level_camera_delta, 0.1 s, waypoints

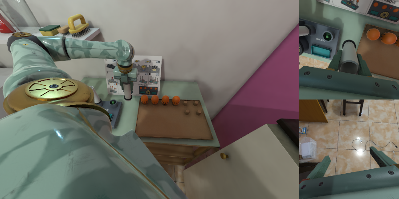R 95 876 -594, -4 81 -59, -97 -16 -16, 110. L -128 400 439, -9 100 1, 99 9 -4, 39. Base. Head 50 49. Camera 1392, 0 75 66, 100 0 0

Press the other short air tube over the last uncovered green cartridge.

R500500500500500500500 L443502504500494502490 B500500500 E499500
